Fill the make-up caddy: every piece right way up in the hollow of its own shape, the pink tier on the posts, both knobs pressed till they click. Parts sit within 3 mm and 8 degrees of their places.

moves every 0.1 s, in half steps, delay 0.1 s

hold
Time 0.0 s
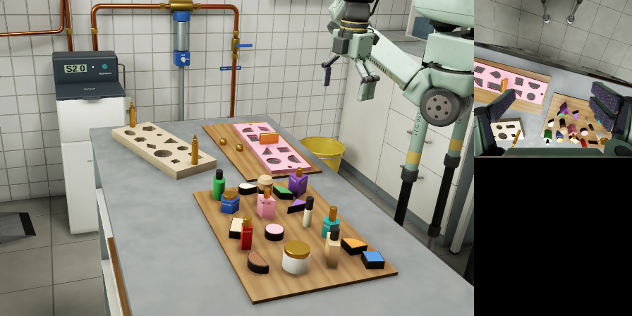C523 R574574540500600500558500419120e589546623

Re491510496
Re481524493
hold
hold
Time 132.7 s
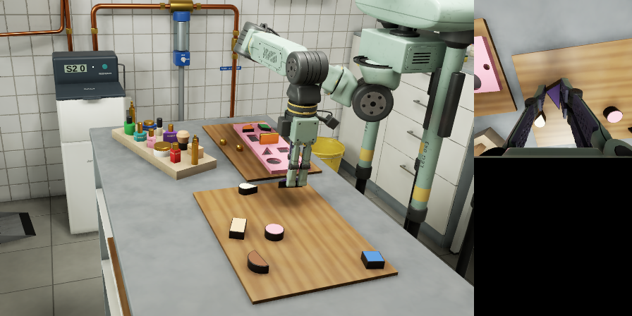C523 R543611502500600500509500400025e519558590

R490498555500566500500
R488498555502566500500e508508556
R488498555502566500500e508514558
R488500555500566498500e516504560
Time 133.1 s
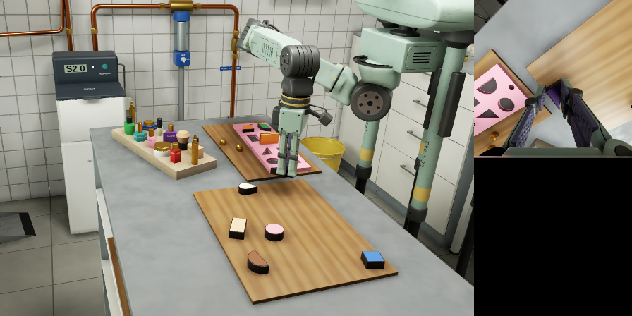C523 R541611513500600500462500408025e521558603

R488498555500568500500
R488500555502566500500
R488502555502566500500e518512556
R488500555500566500500e518520556
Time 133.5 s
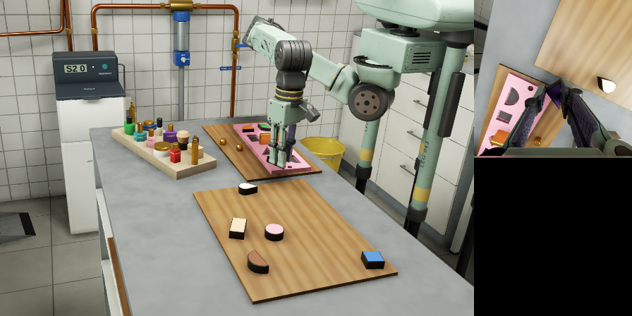C523 R538611525500600500423500437025e527556616

R488500555500566500500
R488502555500566500500
R490502555500566498500
R488502555502564498500e535502553
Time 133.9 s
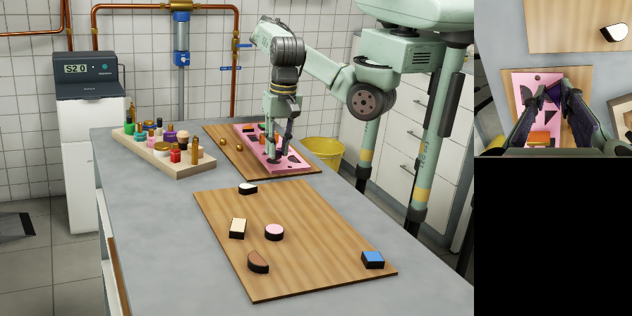C523 R536611537500600499402500480025e534556629

R488504557502560500500e527522552
R488506557500554500500e533522553
R488508553500536500500
R490508543502518500500
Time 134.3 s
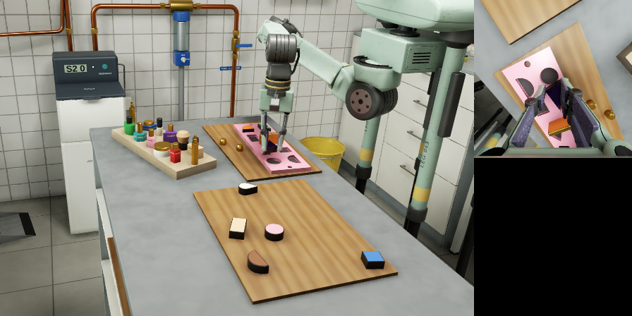C523 R533612548500600499402500522025e541559640

R493510527502506500500
R497512516
R499510506
R500506502
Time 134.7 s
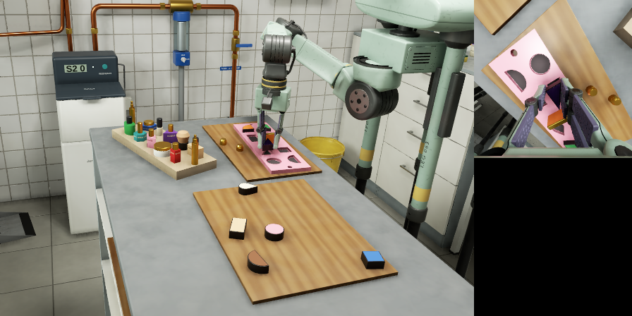C523 R532614554500600500404500526025e544561643

hold
hold
hold
R500502498
R503506496
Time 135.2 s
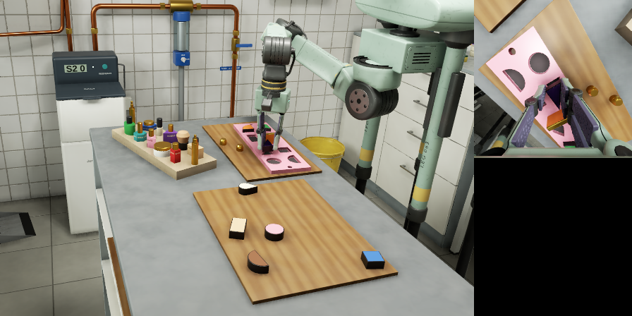C523 R532615554500600500403500526025e544561643

R503508496
R500508498
R500508500
R500508500
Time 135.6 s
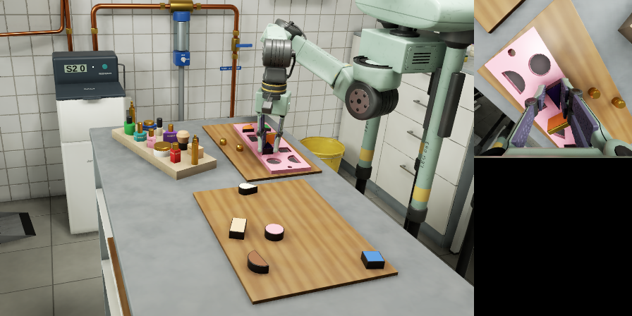C523 R532617553500600500403500526025e543562643

R500508502
R500510500
R500510500
hold
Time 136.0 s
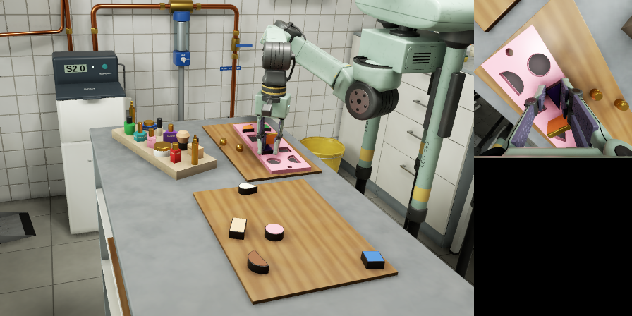C523 R532618553500600500403500526025e543562643

hold
R500502500500500500510
R500502500500500500507
hold
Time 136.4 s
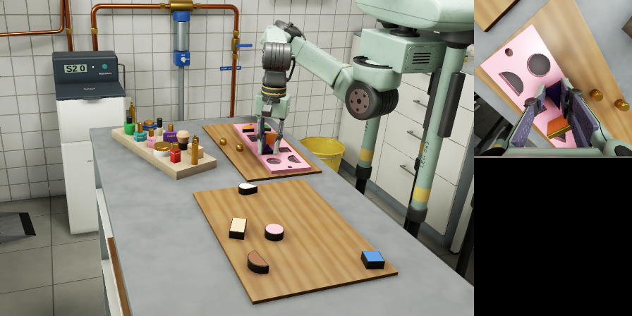C523 R532618553500600500403500526030e543562643

hold
hold
hold
R501482496
R500464488
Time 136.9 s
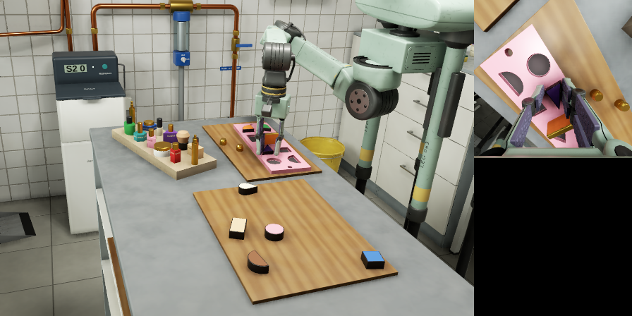C523 R532617553500600500403500526033e543562643

R499458459
R499468429500498500517
R498478402500496500500
R497486394500494500500e432492396
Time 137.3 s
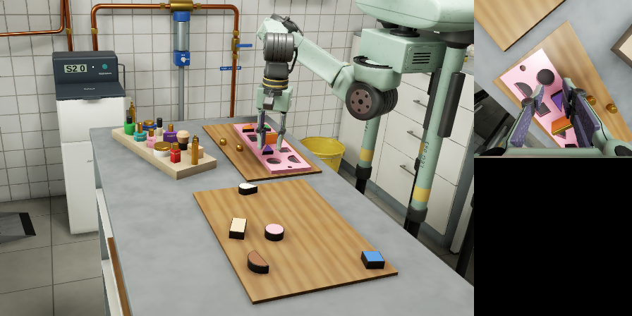C523 R532610540500600500403500525038e536555630

R497492392500492500500e430512392
R499496394498492500500e444510392
R500498390498492500500
R498498390498494502500
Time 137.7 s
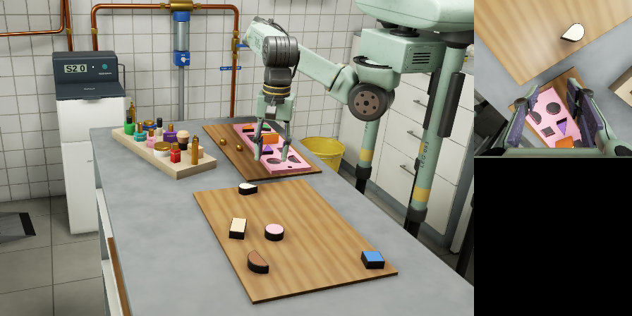C523 R532609517501600500402501519050e523556606

R497500392500494502500
R499500392498492502500
R499500392498492500500
R497502392498492500500
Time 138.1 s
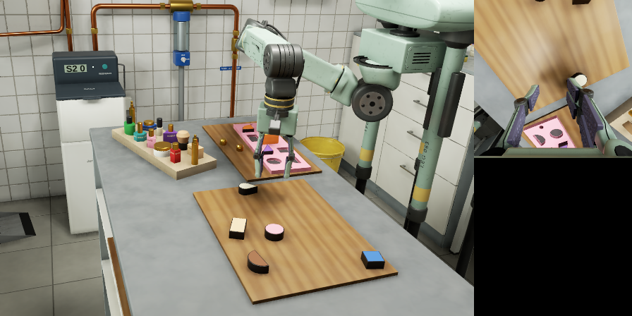C523 R532609494501600501401500514050e520554584

R498502390498492502500
R497504394498492502500
R497504396498494502500
R496506400498494502500
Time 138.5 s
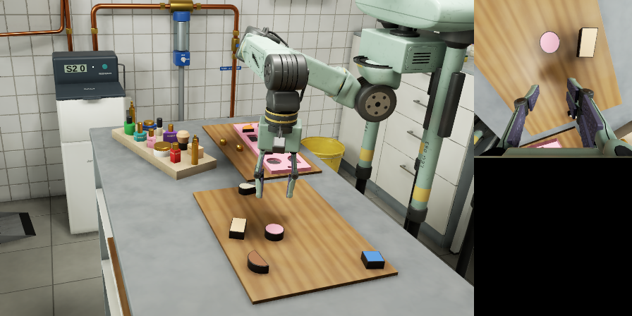C523 R531609472501600501400501509050e522556561

R497510416
R497512438
R497514461
R498516479
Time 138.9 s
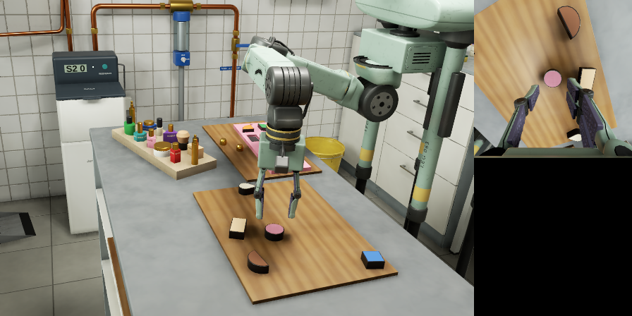C523 R531611458500600500400500507050e525559547

R499512494
hold
R500500500500498500500
hold
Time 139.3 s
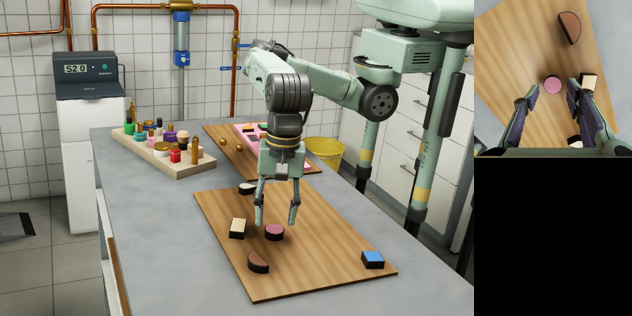C523 R531613457500600500400500507050e525559547

R500500500500500500500
R498502502
R500514502
R500528500
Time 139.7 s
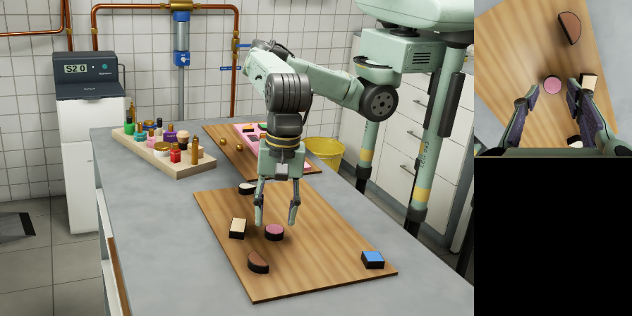C523 R531614457500600500400500507050e525560547

R500532500
R500524500
R500514500
R500504500
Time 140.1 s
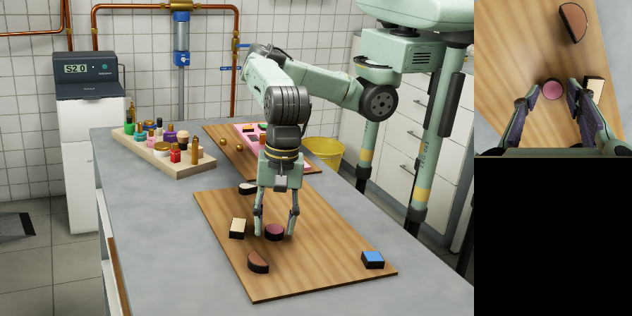C523 R531619457500600500400500507050e524562547

hold
R500498500500500500478
hold
hold
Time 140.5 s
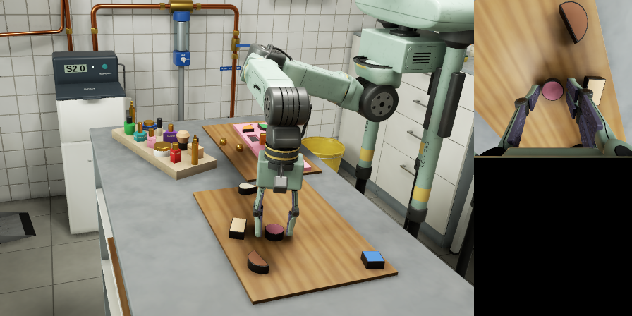C523 R531619457500600500400500507042e524562547

hold
hold
hold
hold
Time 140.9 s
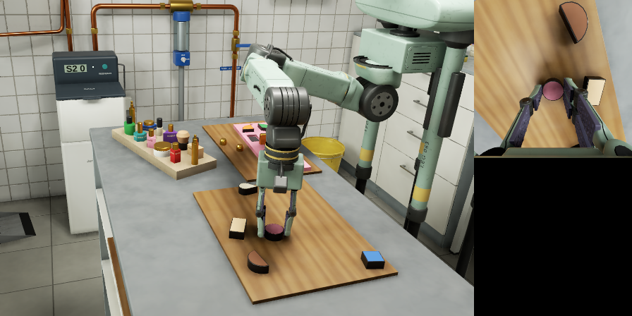C523 R531619457500600500400500507037e524562547

hold
hold
hold
R501482506
R501464516
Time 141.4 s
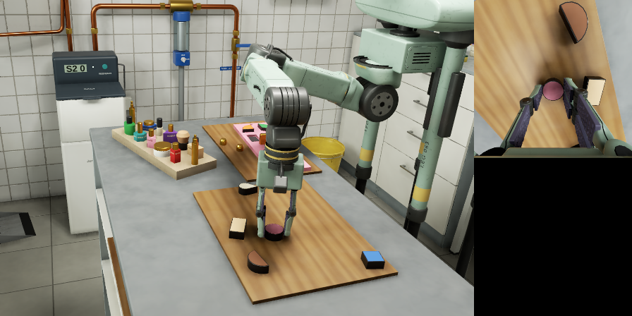C523 R531618457500600500400500507037e524562547

R502462545
R504474576
R504482598
R505488607500498498500
